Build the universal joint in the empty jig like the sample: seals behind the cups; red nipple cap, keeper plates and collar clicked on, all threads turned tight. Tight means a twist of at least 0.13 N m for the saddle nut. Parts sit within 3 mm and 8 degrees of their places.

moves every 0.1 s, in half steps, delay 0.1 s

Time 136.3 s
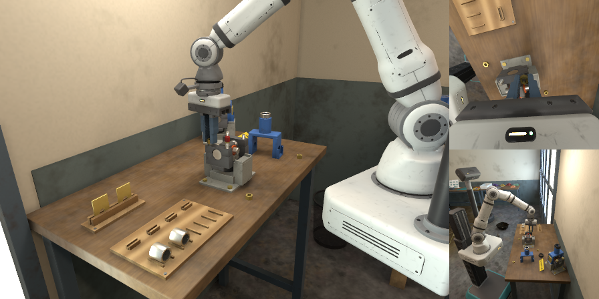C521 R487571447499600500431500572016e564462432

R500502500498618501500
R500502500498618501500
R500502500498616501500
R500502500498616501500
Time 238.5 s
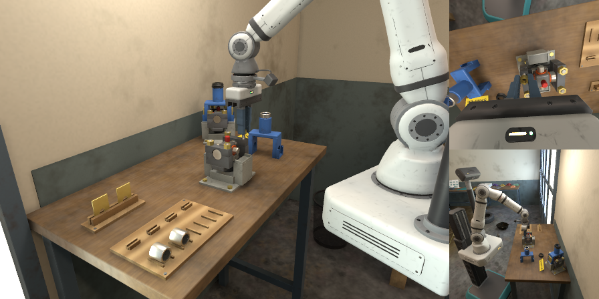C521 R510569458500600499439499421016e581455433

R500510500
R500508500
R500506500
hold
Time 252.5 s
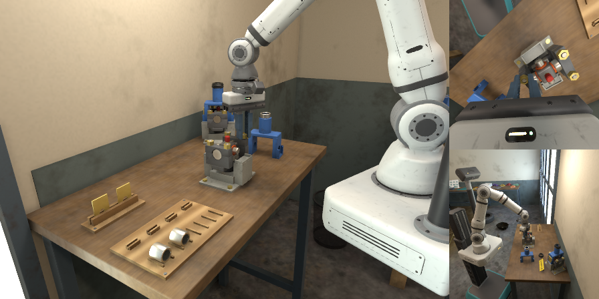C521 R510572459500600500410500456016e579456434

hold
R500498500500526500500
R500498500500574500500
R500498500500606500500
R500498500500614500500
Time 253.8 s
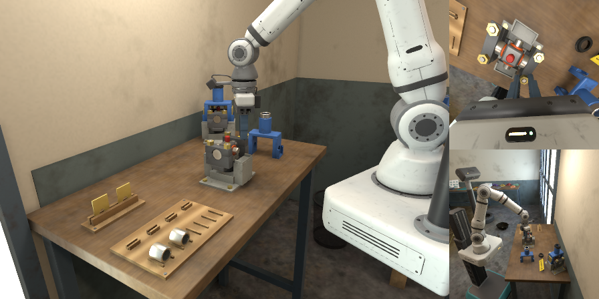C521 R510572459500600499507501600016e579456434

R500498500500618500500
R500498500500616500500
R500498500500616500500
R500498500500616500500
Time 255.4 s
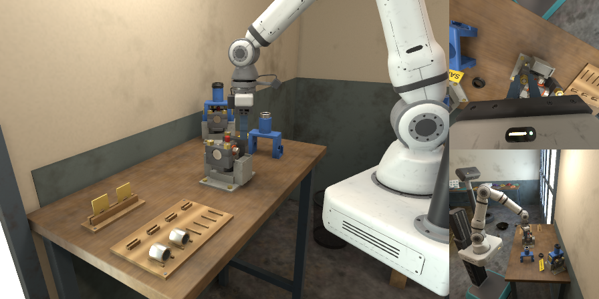C521 R510573459500600499493499400016e579456434

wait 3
R500496500
hold
hold
R500496500500500500510
R500496500500500500508
hold
hold
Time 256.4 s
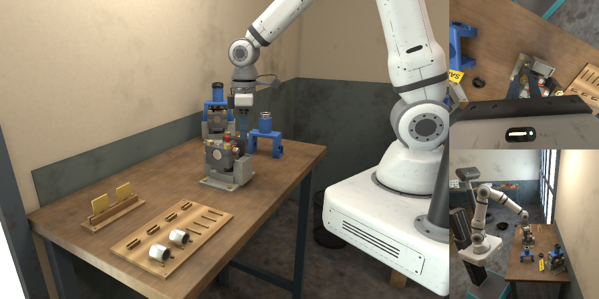C521 R510572459499600499493499400022e579456434

R500502500499474498500
R500502500500428500500
R500500500500396500500
R502498499500386500500
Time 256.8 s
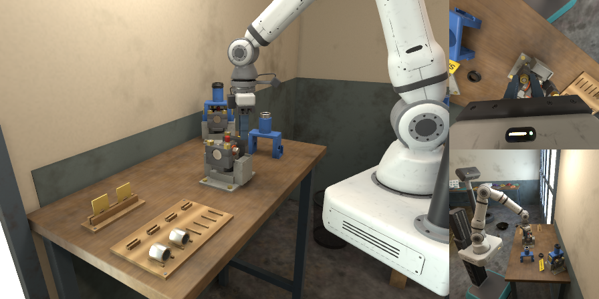C521 R510572459500600499518499402024e579456434

R500500500500384500500
R500500500500382500500
R500500500500382500500
R502500499500384500500
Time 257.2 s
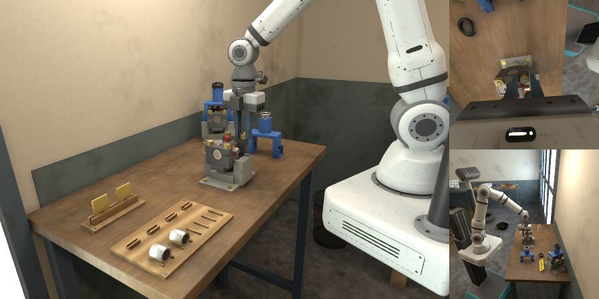C521 R510572459500600499586500450024e579456434

R502500499500384500500
R500498500498384501500
R500498500498384501500
R500500500500384500500
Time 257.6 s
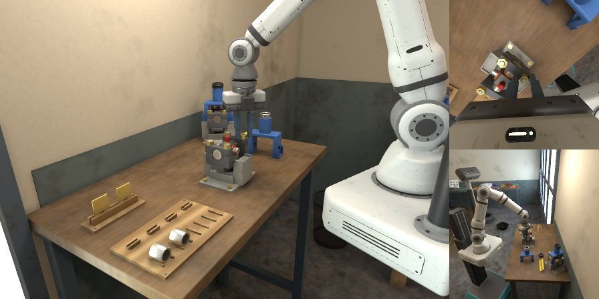C521 R510572459500600499594500533024e579456434

R500500500500382500500
R500500500500382500500
R500500500501384502500
R500500500501384502500
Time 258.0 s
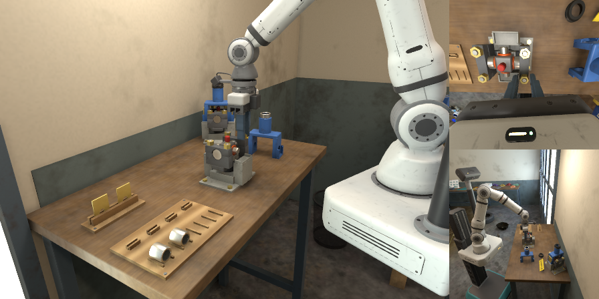C521 R510572459500600499524501597024e579456434

R500500500500384500500
R500500500500384500500
R500500500500382500500
R500498500500382500500
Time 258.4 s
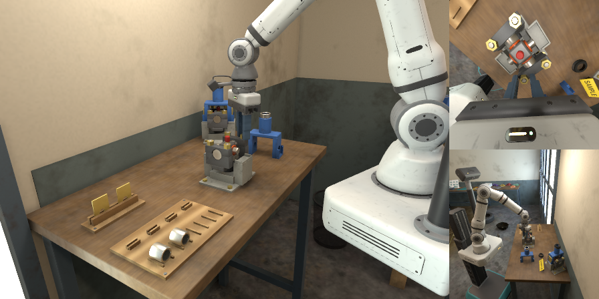C521 R510572459500600499451501587024e579456434

R500498500500384500500
R500500500500384500500
R502500499501384502500
R500500500499384503500
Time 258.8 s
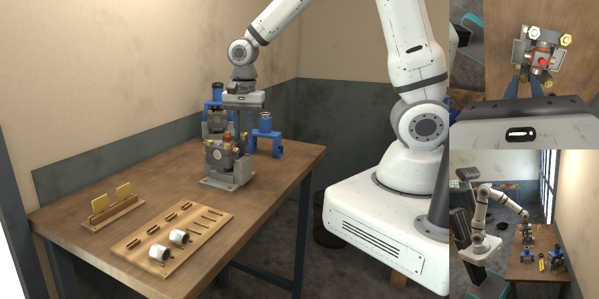C521 R510572459500600499402501518024e579456434

R500500500500410500476
R500500500500456500500
R500500500500488500500
hold
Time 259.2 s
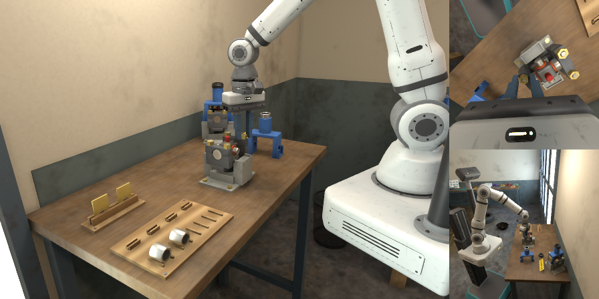C521 R510572459500600499410500457023e579456434

hold
hold
R500498500500524500500
R500498500500566500500
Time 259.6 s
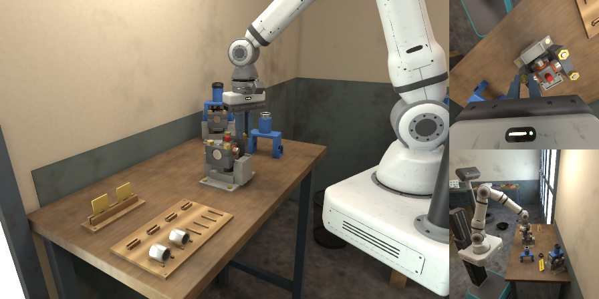C521 R510572459500600499409500458016e579456434

R500498500500596500500
R500498500500606500500
R500498500500608500500
R500498500499608498500
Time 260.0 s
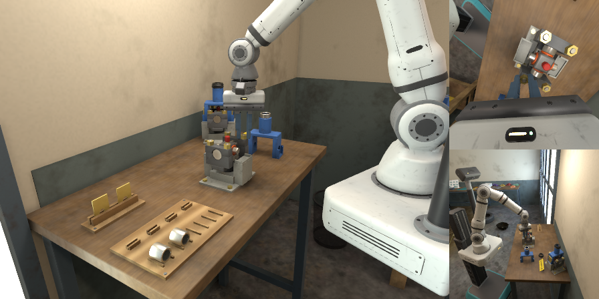C521 R510572459500600499401500517016e579456434

R500498500499608498500
R500498500500608500500
R500498500500608500500
R500498500499608498500
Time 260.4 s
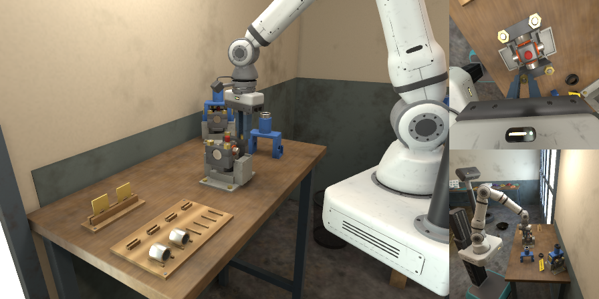C521 R510572459500600499444500583016e579456434

R500498500499608498500
R500498500500608500500
R500498500500608500500
R500498500500608500500
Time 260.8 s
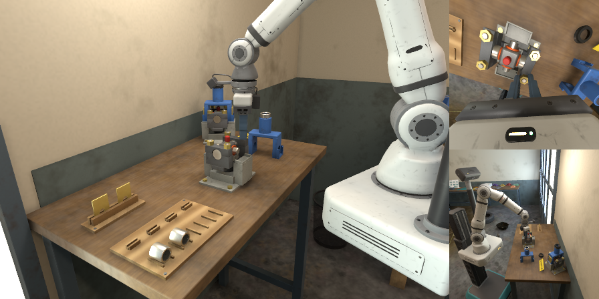C521 R510573459500600499521501598016e579456434

R500498500500608500500
R500498500499608498500
R500498500499608498500
R500498500500608500500
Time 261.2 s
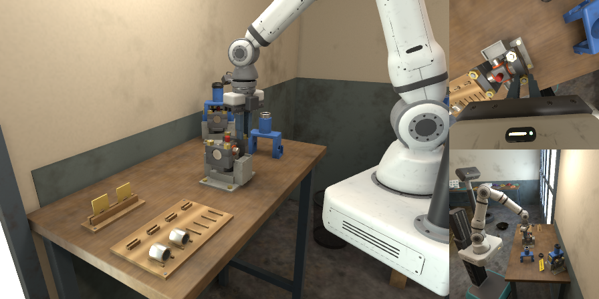C521 R510573459500600499585500552016e579456434

R500498500500608500500
R500498500500608500500
R499498498500608500500
R499498498500608500500
